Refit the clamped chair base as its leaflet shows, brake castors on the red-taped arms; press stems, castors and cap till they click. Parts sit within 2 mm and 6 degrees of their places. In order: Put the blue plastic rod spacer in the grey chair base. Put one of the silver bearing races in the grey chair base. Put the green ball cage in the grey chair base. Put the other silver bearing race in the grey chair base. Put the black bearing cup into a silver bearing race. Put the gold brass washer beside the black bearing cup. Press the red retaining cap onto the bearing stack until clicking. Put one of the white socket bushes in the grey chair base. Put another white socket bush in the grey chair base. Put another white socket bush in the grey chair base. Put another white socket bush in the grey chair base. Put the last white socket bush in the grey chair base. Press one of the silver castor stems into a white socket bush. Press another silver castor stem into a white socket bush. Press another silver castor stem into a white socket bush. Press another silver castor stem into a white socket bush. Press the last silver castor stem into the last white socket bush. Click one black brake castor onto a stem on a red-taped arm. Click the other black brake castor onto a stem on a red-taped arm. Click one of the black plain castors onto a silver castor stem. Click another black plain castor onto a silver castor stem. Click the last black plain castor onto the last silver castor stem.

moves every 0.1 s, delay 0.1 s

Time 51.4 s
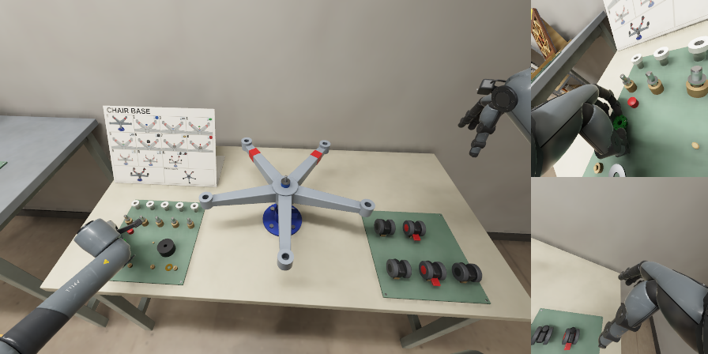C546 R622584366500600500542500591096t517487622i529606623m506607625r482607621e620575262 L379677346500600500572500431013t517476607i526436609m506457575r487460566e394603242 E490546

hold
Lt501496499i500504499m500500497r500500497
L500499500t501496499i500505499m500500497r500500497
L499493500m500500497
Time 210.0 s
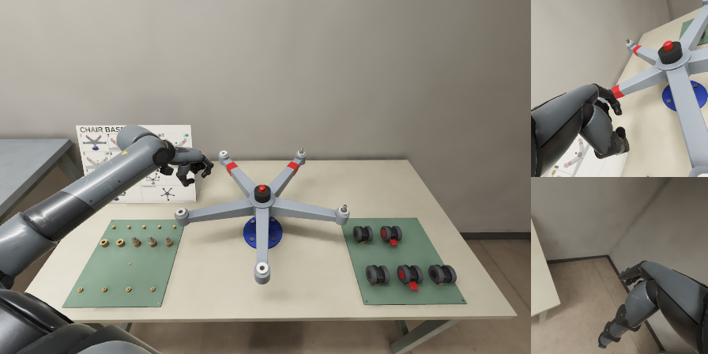C543 R676585276500600500585500553096t517487622i529606623m506607625r482607621e617576190 L441627381502600502435503424011t517473608i526435609m506456575r487460567e388584279 E523543

L451515479499499501500
L451517479
L452519479499500501500
L453521479499500501500
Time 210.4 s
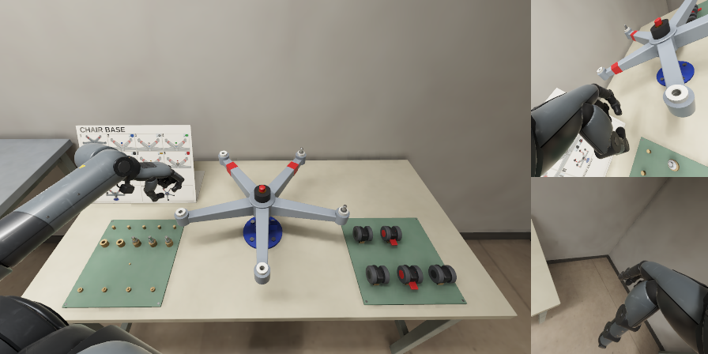C543 R676585276500600500585500553096t517487622i529606623m506607625r482607621e617576190 L419634372502600502435502424011t517473608i526435609m506456575r487460567e384583265 E523543

L454524480
L456528480499500501500
L461534483
L467538486499500501500
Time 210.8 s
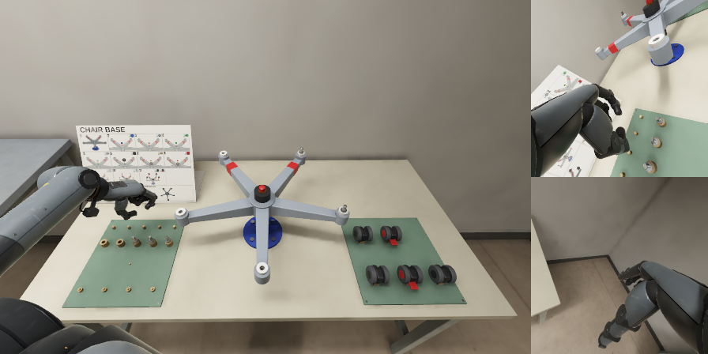C543 R676585276500600500585500553096t517487622i529606623m506607625r482607621e617576190 L400645363501600501435501424011t517473608i526435609m506456575r487460567e384586258 E523543

L478537490
L488532494
L495524497
L499517499
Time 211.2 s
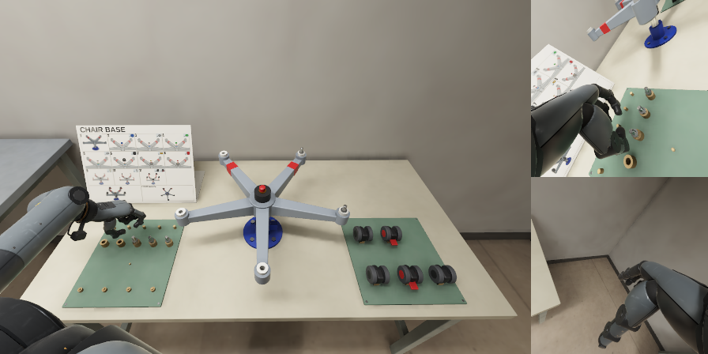C543 R676585276500600500585500553096t517487622i529606623m506607625r482607621e617576190 L391660359501600500435501424011t517473608i526435609m506456575r487460567e387590258 E523543

L500508500
hold
L500500500
hold
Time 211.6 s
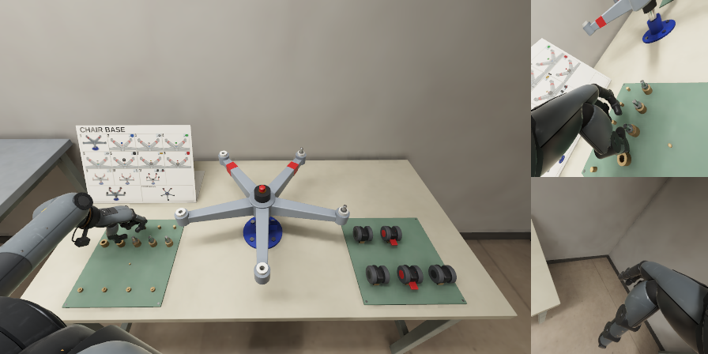C543 R676585276500600500585500553096t517487622i529606623m506607625r482607621e617576190 L391663359500600500435500424011t517473608i526435609m506456575r487460567e387591258 E523543

hold
hold
L499507500
L499514499499499500500
L500516499
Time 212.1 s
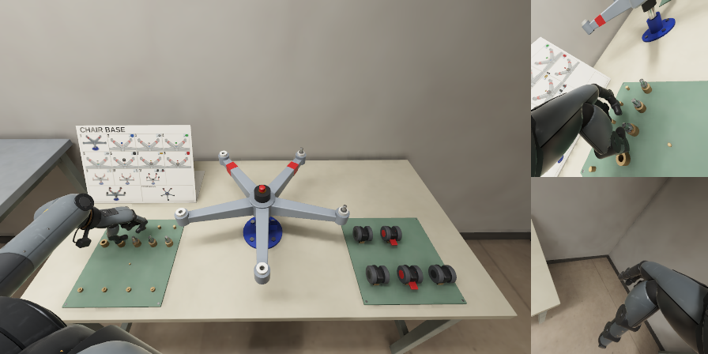C543 R676585276500600500585500553096t517487622i529606623m506607625r482607621e617576190 L391666359500600500436500423011t517473608i526435609m506456575r487460567e388592259 E523543

L500512500
L500507500
hold
hold
